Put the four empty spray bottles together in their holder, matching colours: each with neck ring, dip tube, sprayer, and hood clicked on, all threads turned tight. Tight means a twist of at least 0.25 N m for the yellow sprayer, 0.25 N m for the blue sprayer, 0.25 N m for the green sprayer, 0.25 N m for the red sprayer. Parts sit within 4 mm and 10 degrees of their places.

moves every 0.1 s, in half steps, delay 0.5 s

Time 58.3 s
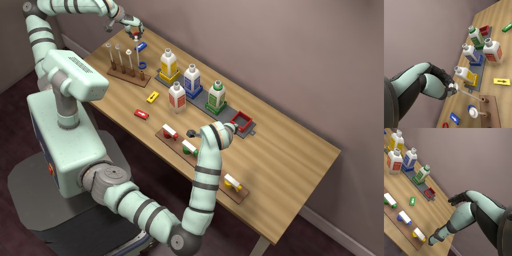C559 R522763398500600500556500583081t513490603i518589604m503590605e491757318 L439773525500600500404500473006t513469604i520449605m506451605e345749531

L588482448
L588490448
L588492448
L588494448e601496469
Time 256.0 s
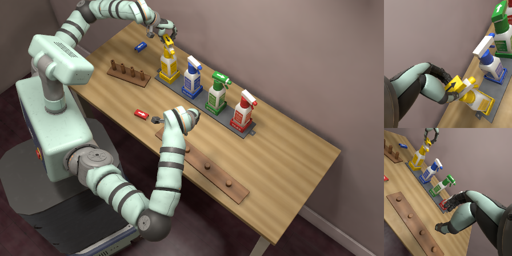C559 R494769415500600500549500587040t512513605i520565606m506566605e470749326 L471782528500600500413500451022t513479604i520444605m506444605e389765549

L499512499
L497508500
L497506500
hold
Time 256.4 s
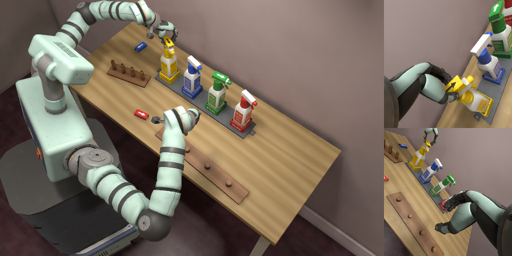C559 R494769415500600500549500587040t512513605i520565606m506566605e470749326 L472785528501600498411500454022t513479604i520444605m506444605e388768549

hold
L497502500t501485496i500508498m499507498
L497504500t502472489i499514495m499513494
L497510500t504462481i497520492m499518491
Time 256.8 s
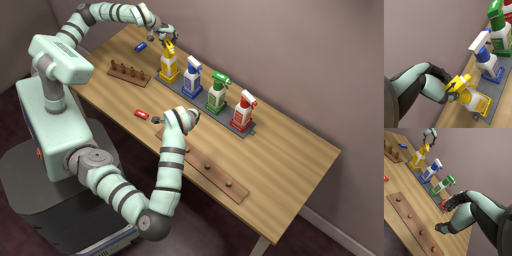C559 R494769415500600500549500587040t512513605i520565606m506566605e470749326 L472788528501600498411500454022t513479604i520444605m506444605e387769549

L497516500t504462481m499518491
L497522500t505461481i497521492m498519492
L499528501
L500528503t505462480
L500526503
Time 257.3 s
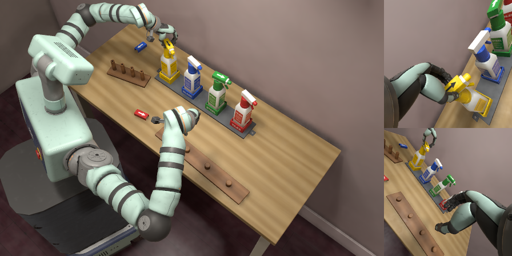C559 R494769415500600500549500587040t512513605i520565606m506566605e470749326 L472788528501600498411500454021t513479604i520445605m506444605e387770549

L500516503
L498506504
L498502504
L497500503
